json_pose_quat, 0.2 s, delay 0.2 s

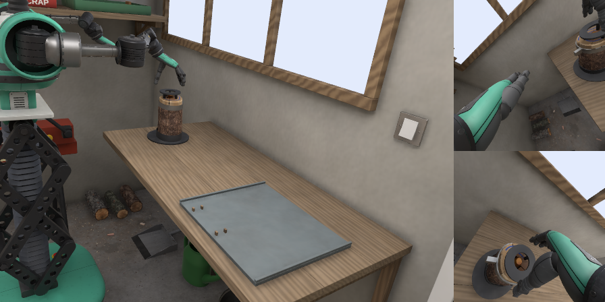R 590 43 268, 1 0 -100, 96 -29 1, 96, tips 15 -13 123, 21 104 125, 4 106 126, -13 107 122, -29 104 102. L 414 324 296, 0 0 -100, -99 -11 0, 30, tips 55 -104 74, 27 -143 97, 4 -154 102, -18 -145 97, -40 -123 85. Base. Camera -166 -1454 643, 56 74 -38, 82 -56 11
{"right": {"position": [0.590, 0.043, 0.268], "rotation": [0.003, 0.802, 0.597, 0.003], "gripper": 0.096, "thumb": [0.015, -0.013, 0.123], "index": [0.021, 0.104, 0.125], "middle": [0.004, 0.106, 0.126], "ring": [-0.013, 0.107, 0.122], "little": [-0.029, 0.104, 0.102]}, "left": {"position": [0.414, 0.324, 0.296], "rotation": [0.001, -0.743, 0.669, 0.002], "gripper": 0.030, "thumb": [0.055, -0.104, 0.074], "index": [0.027, -0.143, 0.097], "middle": [0.004, -0.154, 0.102], "ring": [-0.018, -0.145, 0.097], "little": [-0.040, -0.123, 0.085]}, "base": [0.000, 0.000, 0.000]}

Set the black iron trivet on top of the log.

{"right": {"position": [0.568, 0.042, 0.320], "thumb": [0.015, -0.012, 0.123], "index": [0.021, 0.105, 0.124], "little": [-0.029, 0.105, 0.103]}, "left": {"position": [0.413, 0.324, 0.296], "gripper": 0.029, "index": [0.026, -0.143, 0.097], "middle": [0.004, -0.153, 0.102], "ring": [-0.018, -0.144, 0.097], "little": [-0.040, -0.122, 0.085]}}
